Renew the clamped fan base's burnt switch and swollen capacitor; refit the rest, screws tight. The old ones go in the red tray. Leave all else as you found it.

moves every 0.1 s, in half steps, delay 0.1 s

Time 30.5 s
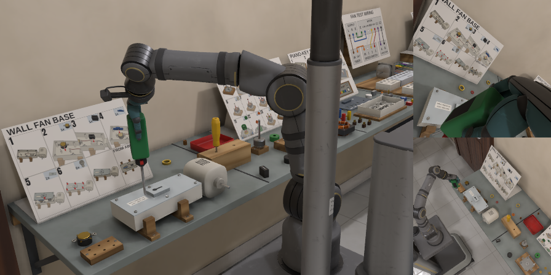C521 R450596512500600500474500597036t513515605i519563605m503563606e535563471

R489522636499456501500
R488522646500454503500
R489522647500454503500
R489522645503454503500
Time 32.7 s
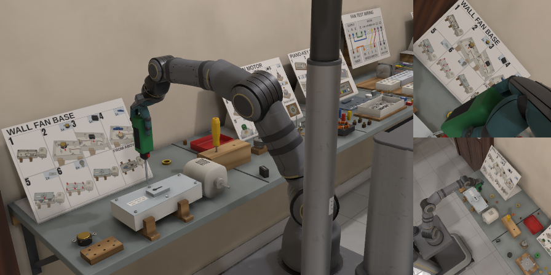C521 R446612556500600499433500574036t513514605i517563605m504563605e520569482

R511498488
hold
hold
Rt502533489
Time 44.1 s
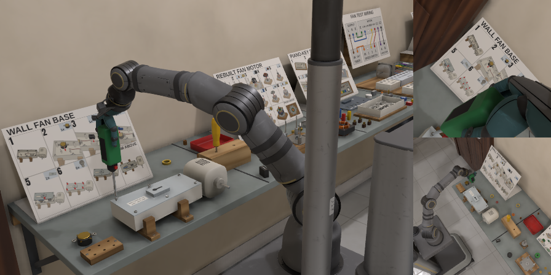C521 R426612538500600497432503573036t513514605i519562605m504563605e510575479

hold
hold
hold
R500510503
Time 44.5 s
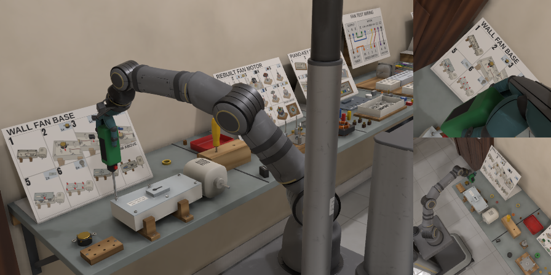C521 R426612538501600497432503573036t513514605i519562605m504563605e510575479

hold
hold
hold
R501498501
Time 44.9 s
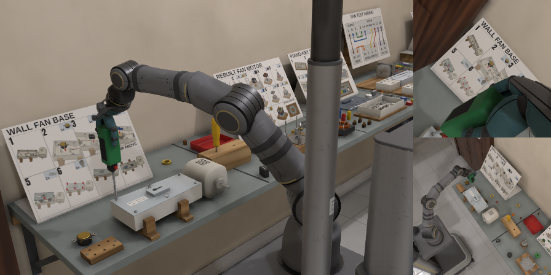C521 R426612538501600497432503573036t513514605i519562605m504563605e510575479

R501486501500500500500
R501480501
R503476500
R515480487
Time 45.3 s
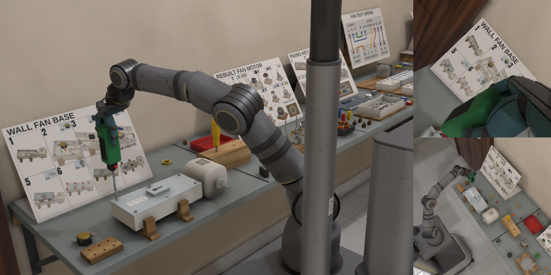C521 R426610538501600497432503573036t513514605i519562605m504563605e510575479

R530488468
R552492442
R569494425499500499500
R574498419
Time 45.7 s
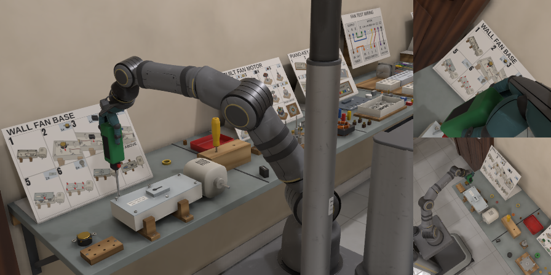C521 R432608531500600497432502573036t513514605i519562605m504563605e518569475

R569504428
R551514446
R532522467
R515520484
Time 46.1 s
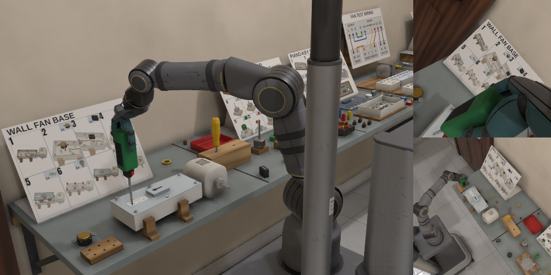C521 R441610521501600497432503573036t513514605i519562605m504563605e532564473

hold
hold
hold
hold
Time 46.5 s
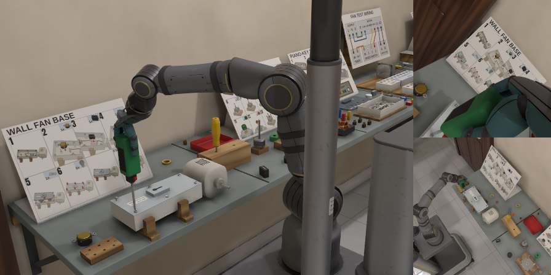C521 R441612520501600497432503573036t513514605i519562605m504563605e533564473

R501500501
R503504500
R503508500
R503510500
R503512500
R501514501
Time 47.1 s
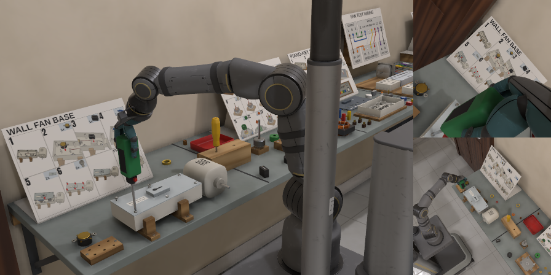C521 R442613520501600497432503573036t513514605i519562605m504563605e533563473

R501512501
R501510501i498479494m501490498
hold
hold
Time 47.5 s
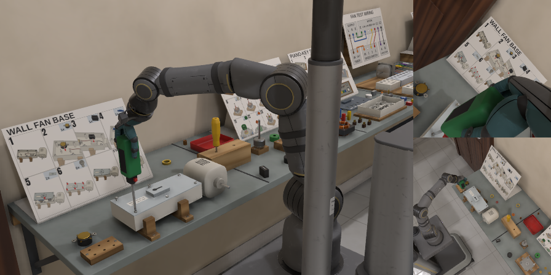C521 R442613520500600497432503573036t514514605i518562605m504563605e533563473

hold
R500508503
hold
hold
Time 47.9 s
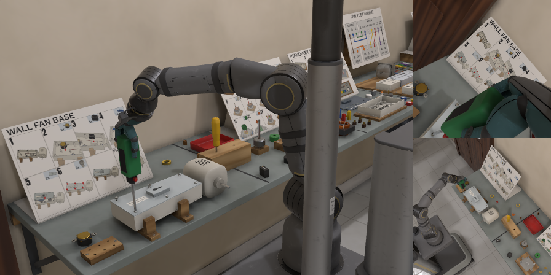C521 R442613520500600497432503573036t514514605i517562605m504563605e533563473

hold
hold
hold
hold
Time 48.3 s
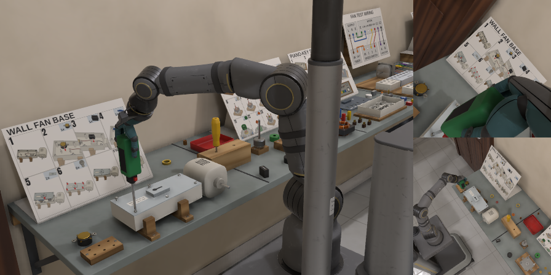C521 R442612520501600497432503573036t514514605i517562605m504563605e533563473

hold
R500510500
hold
R500510500
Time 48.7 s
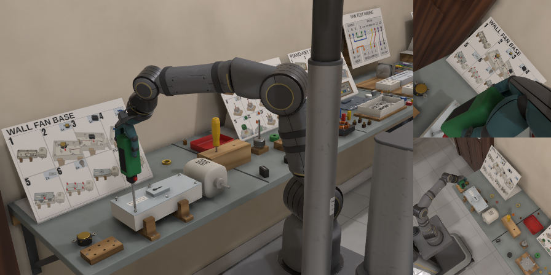C521 R442612520500600497432503573036t514514605i517562605m504563605e533563473

R501510501
hold
R500510503
hold
